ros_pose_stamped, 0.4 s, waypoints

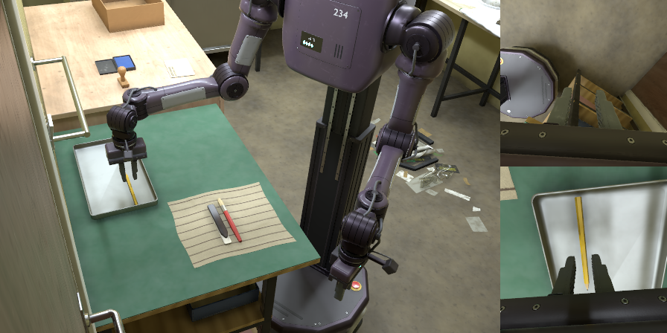R 445 -427 61, 0 0 -100, 86 -51 0, 21. L 427 298 90, 0 0 -100, 100 0 0, 32. Base. Camera 1205 534 1086, -64 -44 -63, -60 80 5
right_pose: {position: {x: 0.4447, y: -0.4268, z: 0.0612}, orientation: {x: 0.869, y: 0.495, z: 0.002, w: 0.000}}
right_gripper: {position: 0.0214}
left_pose: {position: {x: 0.4271, y: 0.2977, z: 0.0900}, orientation: {x: 0.709, y: 0.705, z: 0.002, w: 0.001}}
left_gripper: {position: 0.0318}
base: {forward: 0.0000, left: 0.0000, turn_left: 0.000}

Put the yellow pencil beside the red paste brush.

right_pose: {position: {x: 0.4445, y: -0.4273, z: 0.0162}, orientation: {x: 0.869, y: 0.495, z: 0.000, w: -0.001}}
left_pose: {position: {x: 0.4280, y: 0.2973, z: 0.0899}, orientation: {x: 0.709, y: 0.705, z: 0.002, w: 0.001}}
